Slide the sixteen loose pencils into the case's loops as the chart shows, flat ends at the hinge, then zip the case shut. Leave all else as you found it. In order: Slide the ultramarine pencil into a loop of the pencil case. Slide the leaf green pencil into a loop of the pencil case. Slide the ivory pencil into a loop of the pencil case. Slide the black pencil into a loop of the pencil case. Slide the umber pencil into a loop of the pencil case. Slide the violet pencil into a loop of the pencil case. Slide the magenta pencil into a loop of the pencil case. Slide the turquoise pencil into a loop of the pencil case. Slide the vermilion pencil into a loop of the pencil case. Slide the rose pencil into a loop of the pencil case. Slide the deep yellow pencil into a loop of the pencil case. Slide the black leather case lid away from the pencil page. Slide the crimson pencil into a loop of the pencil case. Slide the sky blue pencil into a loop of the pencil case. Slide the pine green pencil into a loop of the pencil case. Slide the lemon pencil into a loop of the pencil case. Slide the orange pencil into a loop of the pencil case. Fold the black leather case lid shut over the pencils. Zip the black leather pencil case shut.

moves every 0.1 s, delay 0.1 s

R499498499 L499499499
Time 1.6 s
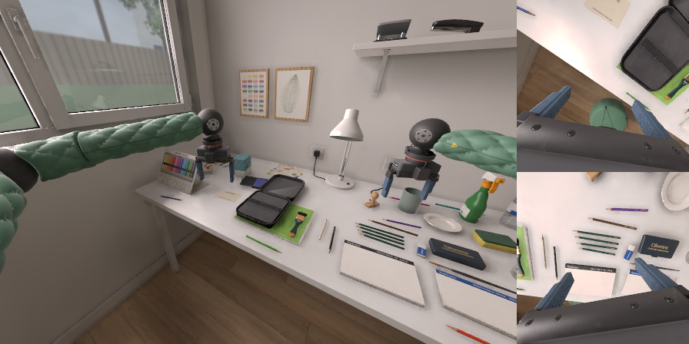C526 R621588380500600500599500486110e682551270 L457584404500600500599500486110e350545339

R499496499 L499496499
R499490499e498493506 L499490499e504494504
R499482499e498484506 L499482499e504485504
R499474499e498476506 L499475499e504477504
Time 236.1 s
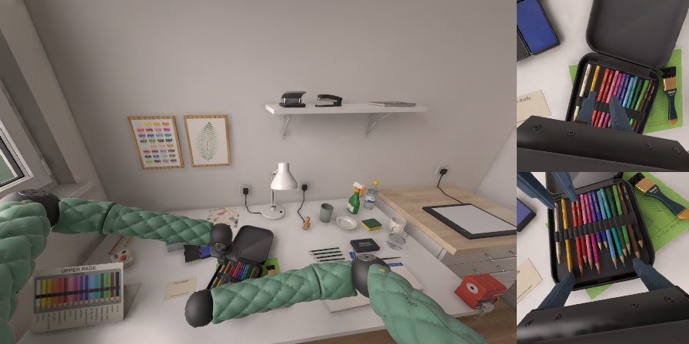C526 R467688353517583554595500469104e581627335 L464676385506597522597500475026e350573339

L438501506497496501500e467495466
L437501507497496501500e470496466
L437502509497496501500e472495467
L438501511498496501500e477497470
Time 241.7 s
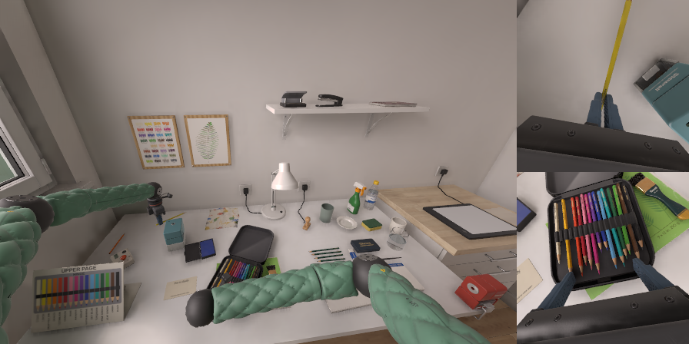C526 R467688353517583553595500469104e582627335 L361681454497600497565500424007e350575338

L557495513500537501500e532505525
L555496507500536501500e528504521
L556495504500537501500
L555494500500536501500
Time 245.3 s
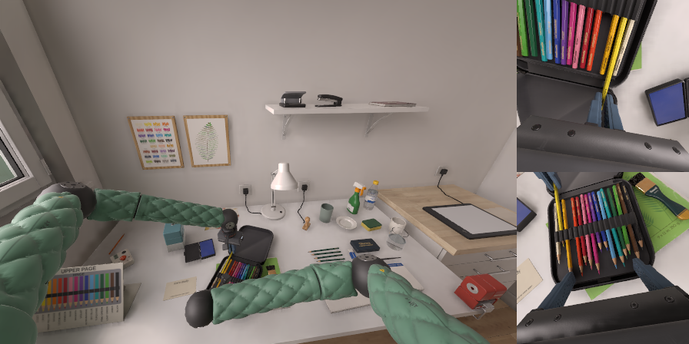C526 R467688353517583554595500469104e581627335 L466687409503600508405500530007e367573351

L497500486
L496499486
L496499486
L497499487
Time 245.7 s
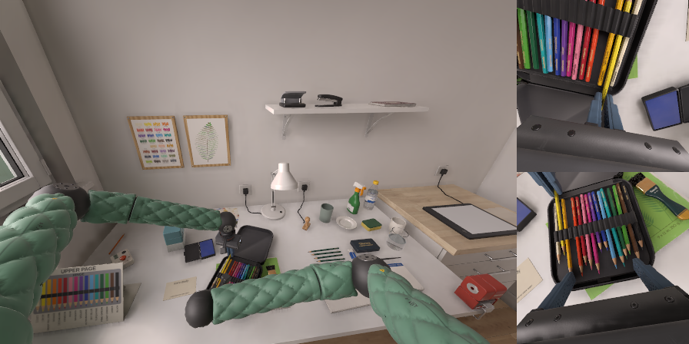C526 R467688353517583554595500470104e581627335 L465687404503600508405500530007e364573349

L497500486
L496500485
L496500485
L496501482498500501500
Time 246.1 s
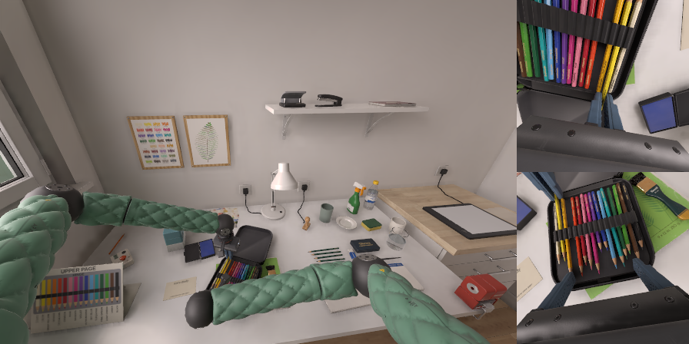C526 R466688352516583553596500471104e581627335 L463686401503599510404500530007e361573347

L496502480
L495503478
L495503476495501501500
L495504476
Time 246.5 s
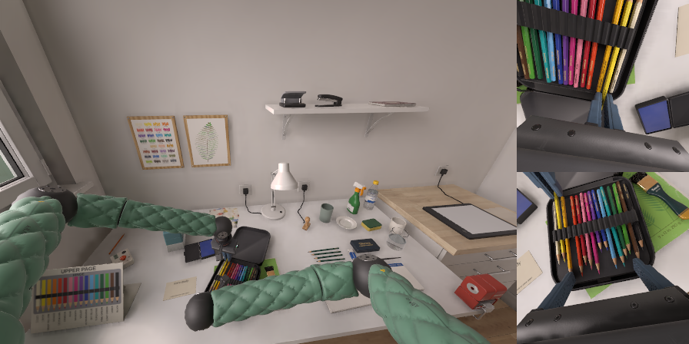C526 R466688351515584553596500473104e582627335 L462687396503599510404500529007e358573345

L498500490
R504510506
hold
hold
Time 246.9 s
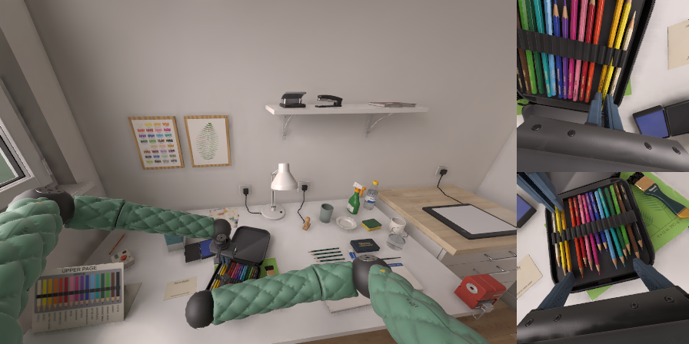C526 R466688352516584553596500471104e582628335 L461687393503600507405500530007e357574345

R504510505 L499500494500499501500
L497501492500498501500
L496501490499497500500
L496500491499497500500
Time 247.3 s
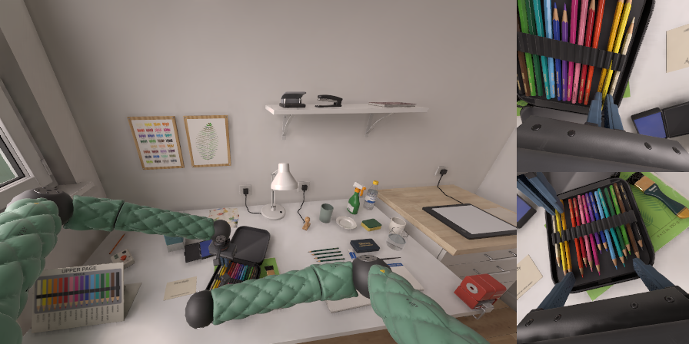C526 R466688352516583553596500471104e582628335 L460687392502600507404500528007e356574345

L497500494
L499500496
hold
hold
L500499498500500500510
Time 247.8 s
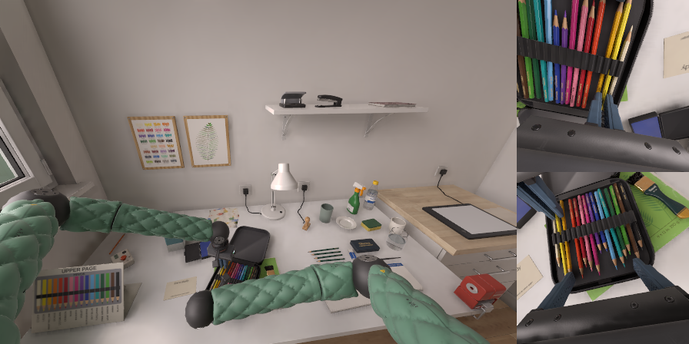C526 R466688352516583553596501470104e582628335 L459688390502600507403500526007e355574343

L500499498500500500509
hold
hold
L501499499
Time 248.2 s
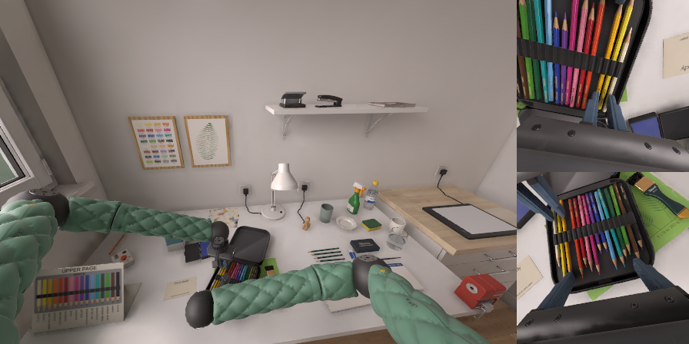C526 R467688353516583553596500470104e582628335 L459687390502600507403500526016e355574343

L501491499
L500481500500499500510
L495466501500496500500
L488459502500492501500e487482491
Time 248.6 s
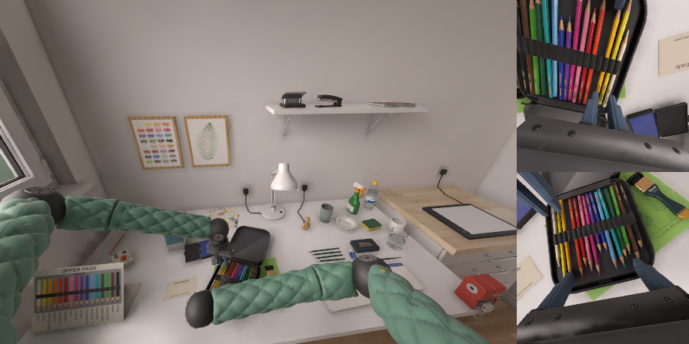C526 R466688353516583553595500470104e582628335 L459682390502600507403500525025e354572343

L475462505500483500500e481481485
L463474507499475500500e476490479
L452484510499468500500e475497476
L447491512499464500500e474499474
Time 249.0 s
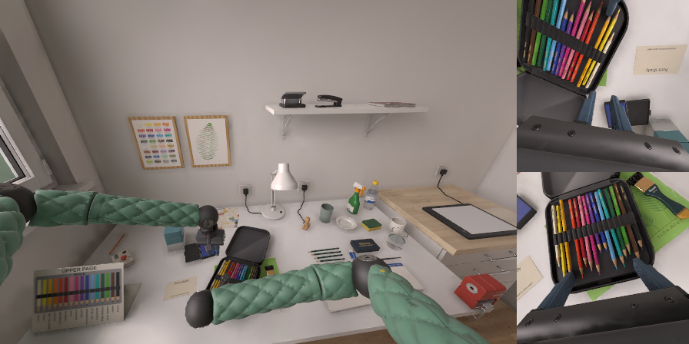C526 R466688353516583553595500470104e582628336 L446669393500600506400500497026e345565336

L444494515499463500500e478500476
R504509503 L444493517499463500500e480500477
L444491520499462500500e483498480
L446490521499463500500
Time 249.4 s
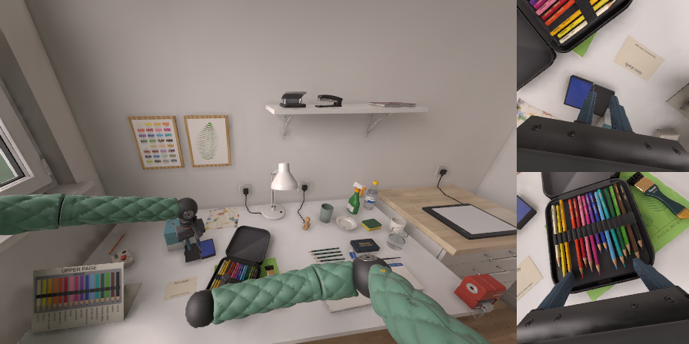C526 R467688353516583553595500470104e582628335 L423666400498600504416500445026e335564324

R504510503 L445487527500464500500
L448485531500466500500
R504509503 L451484535500468500500e502497503
L454484538500470500500
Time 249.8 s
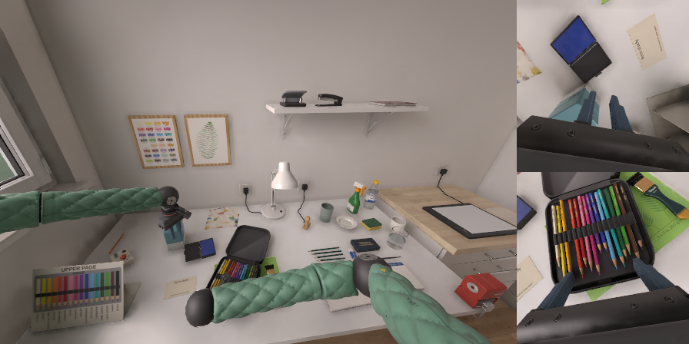C526 R467687353516583553595500470104e583627336 L399660412497600502456500410026e329563317

R504510503 L451487538500469500500
L448494532500467500500
L444499525500464500500e504503506
L444504518500463500500e503502503
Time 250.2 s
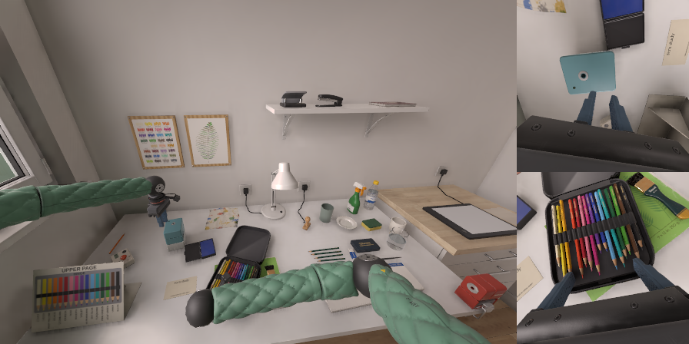C526 R467688353516583553595500470104e583628335 L377657427498600499503500400026e329563317

L445508512501464500500
L445512507501464500500
L444516503501463500500
L447517501501464500500e502509502
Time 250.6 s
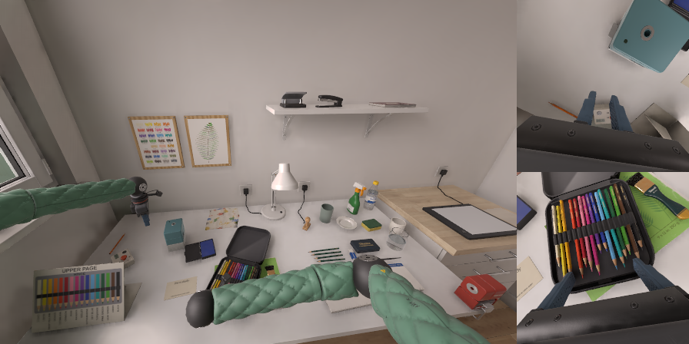C526 R467688353516583553595500470104e583628335 L353662432499600499555499416026e329565316

R504509502 L444519498500462500500e503511503
L444518498501462500500e504512506
L445519497501463501500e506513508
L446519498501464501500
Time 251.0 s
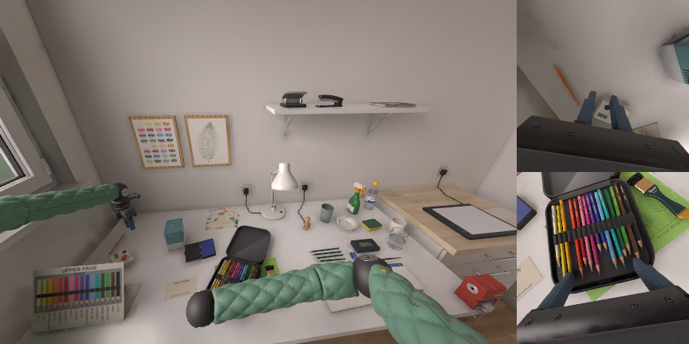C526 R467688353516583553595500470104e583628335 L329671432501600499591499458026e328568314

L451520498501467500500
L457523497501471500500
L473521498501481501500
L487518498500490501500
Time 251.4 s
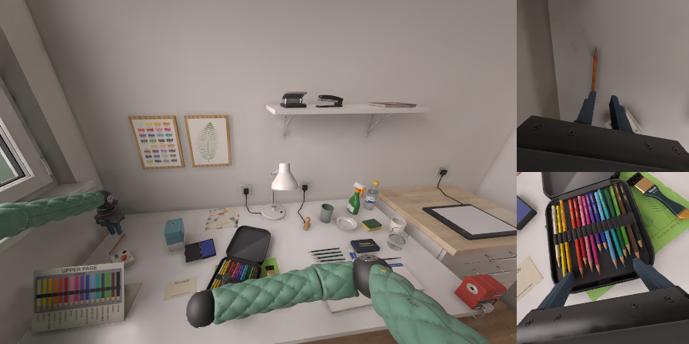C526 R468688353516583553595500470104e584628335 L310681432501600500600499503026e330574316

L497509499
L500502499
hold
hold
hold
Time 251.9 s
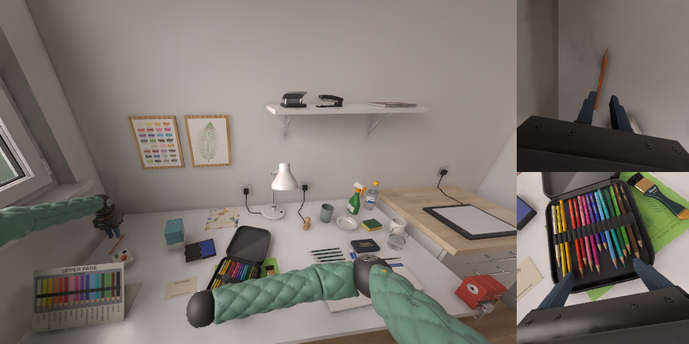C526 R468688353516583553595500470104e583628335 L307685432500600500600500507026e332577318

L502498499
L503498499
L502497499
hold
hold
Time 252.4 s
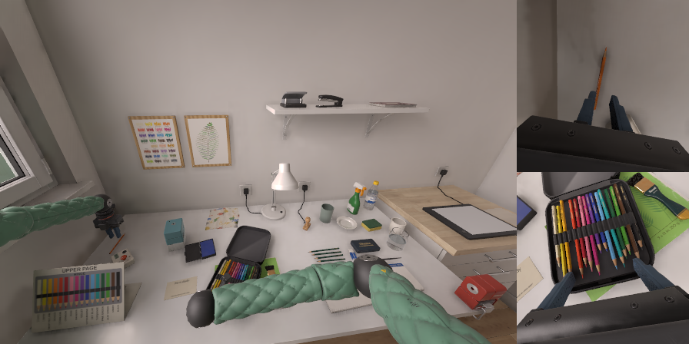C526 R468688353516583553595500470104e583628335 L308685432500600500600500507026e332577318

hold
L501503493501499500500
L500509487e501505501
L498515479500498501500
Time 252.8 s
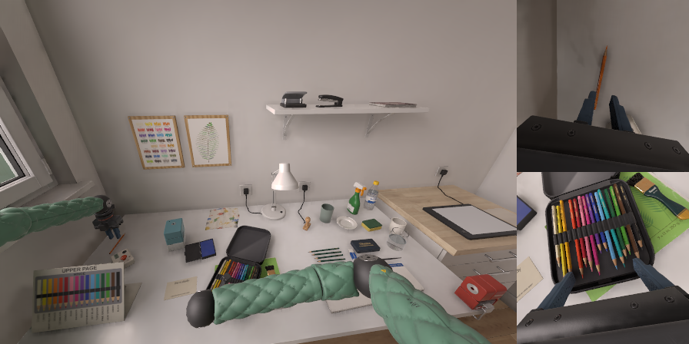C526 R468688353516583553595500470104e583628335 L308686430500600501600500508026e331577317

L499519477500497500500
L499522480
L500520489500499500500
L501513495
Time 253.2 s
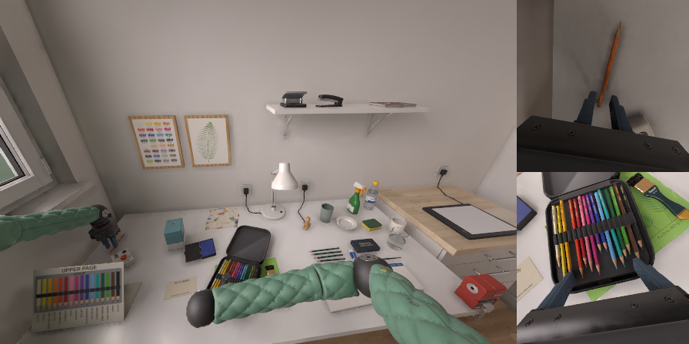C526 R468688353516583554595500470104e584627335 L307695423500600501599500511026e328578312

L501506498
R503510501
hold
L501499499500500500474
R503510501
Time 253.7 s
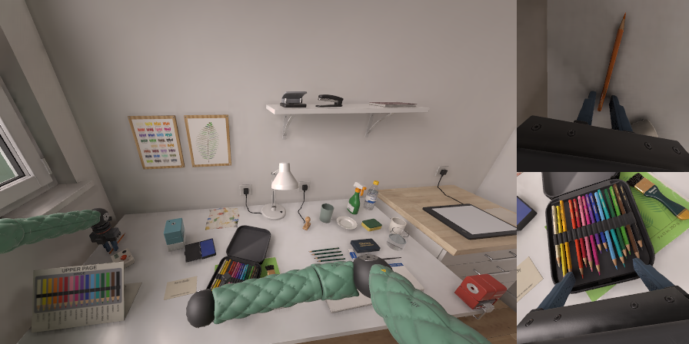C526 R468688353516583554595500470104e583627335 L307698422500600501599500511026e328580313

hold
hold
hold
hold
hold
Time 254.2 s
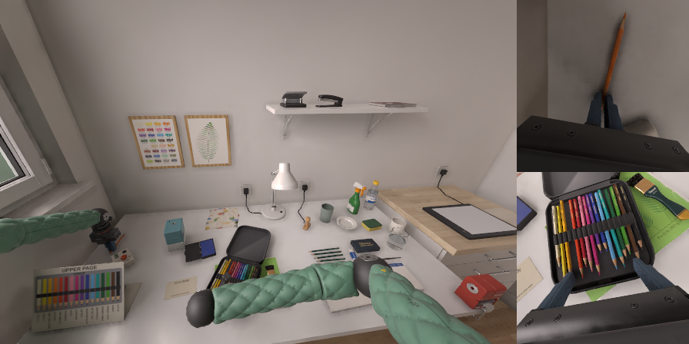C526 R468688353516583554595500470104e583627336 L306698422500600500599500511007e328580313

hold
L502490499
L503479500500501500500
L507465503500505500500e500487502
R503509501 L515456507500510500500
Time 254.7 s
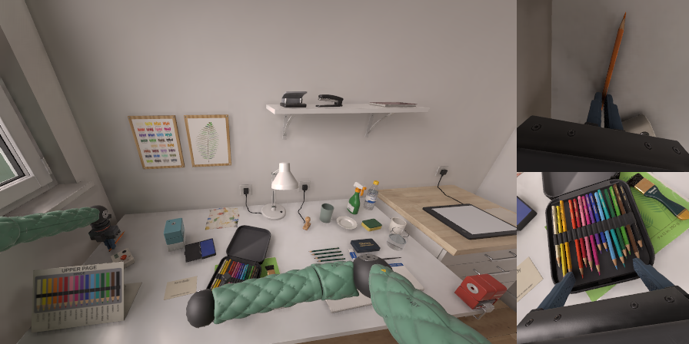C526 R468688353516583554595500470104e583627335 L307693422500600500600500510007e327578311

L527455515499518500500
L539462522498525500500
L548468528498531501500
L550473529499534501500
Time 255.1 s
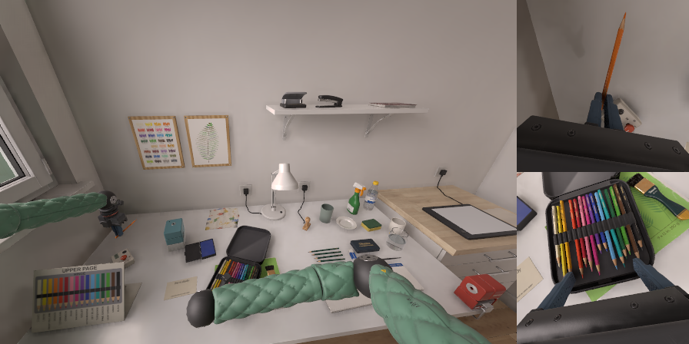C526 R468688353516583554595500470104e584628335 L320676430500600499598500480007e327572313

L551476528499534500500e524496533
L553476528499535500500
L554477525499535501500
L555478524499535501500
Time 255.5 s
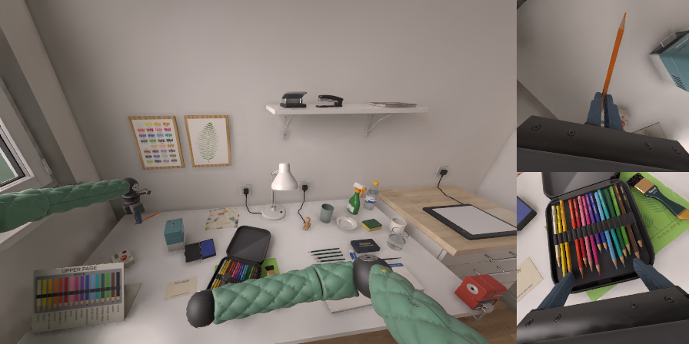C526 R468688353516583553595500470104e583628335 L342667442498600498575500434007e334568322

L556479522499535501500e528497531
L557480519500536501500e527496530
L560481516500537501500e526497526
L561483512500536501500e525499524
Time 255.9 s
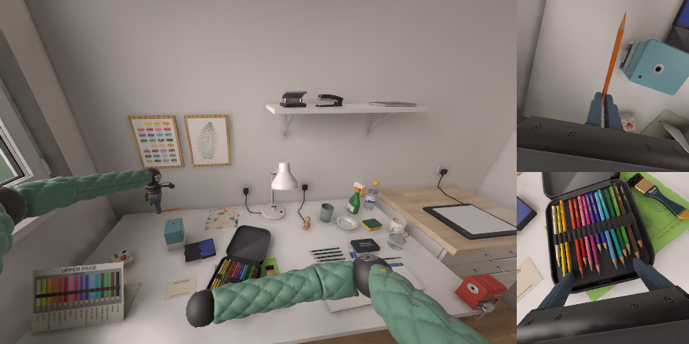C526 R467688353516583553595500470104e583627335 L366658451495600499531500405007e342565332

L561486506500535502500e523498521
L563489501500535502500e522498519
R503510500 L563493495500535501500e520500518
L562495489500534501500e516501513
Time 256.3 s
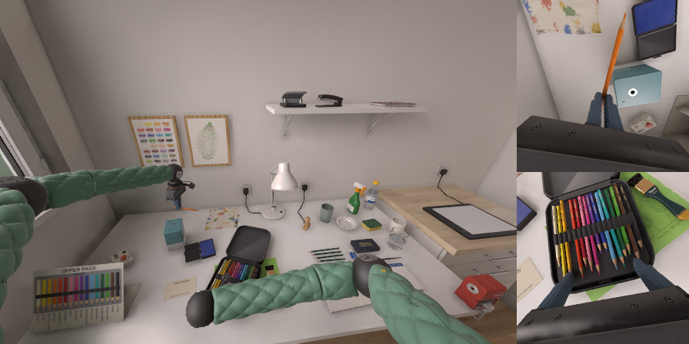C526 R467689353516583553595500470104e582628335 L392654454493600502479500402007e349563339

L562499484501534501500e514504512
L560500482501533500500e515502513
R503509500 L559504477500533500500e513503510
L559505474501533500500e514503512
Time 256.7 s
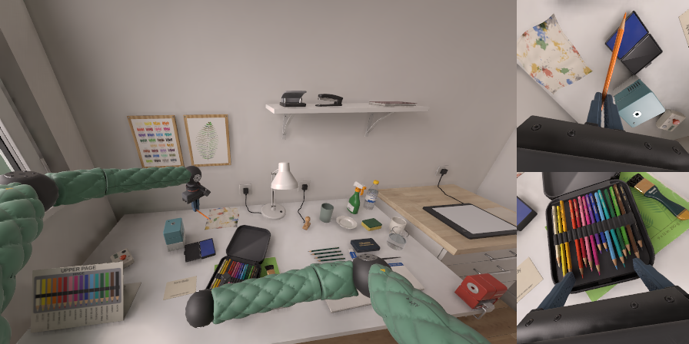C526 R467688353516583554595500470104e582627335 L417653447493600506434500425007e353561342

L557509470501532501500
L553510468501531501500
L552512465501531500500
L552514462501531500500e514509510
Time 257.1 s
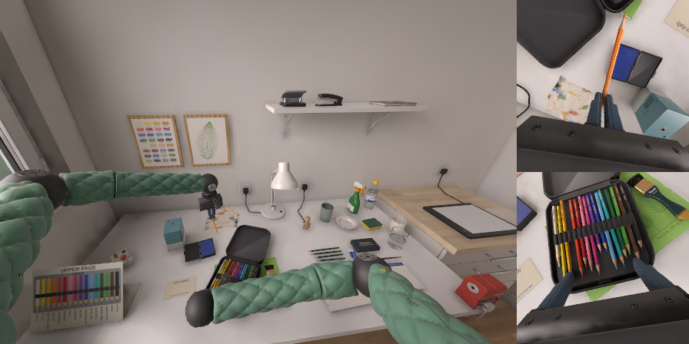C526 R467687353516583554595500470104e582627335 L441657434496599510407500464007e357561345

L548515464501529500500e514506510
R503510500 L547518465501528499500e516509511
L539525469500524500500e515515510
L532526476500520500500e516515510
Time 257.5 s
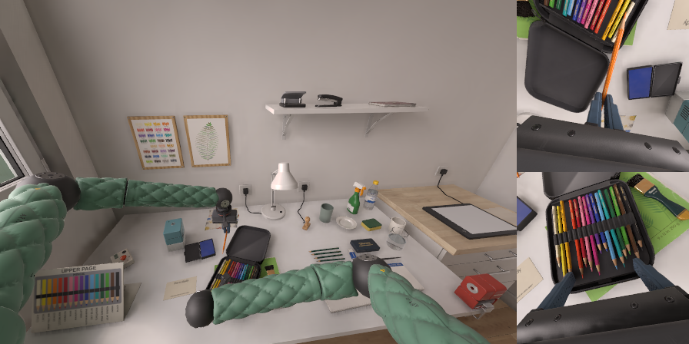C526 R467688353516583554595500470104e582628335 L461666419501599513400500506007e361564348

L523531481500514500500e517518510
L515531488501509500500
L508527493501505500500
L504520496
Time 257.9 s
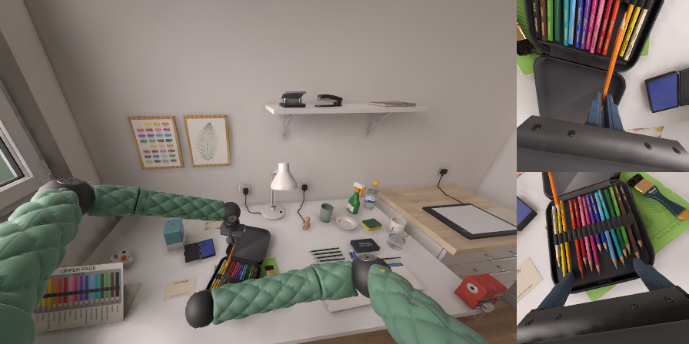C526 R467688353516583554595500470104e581628335 L470679413503599513403500525007e367570352

R503509500 L502510498
L501503499
hold
L500499499
hold
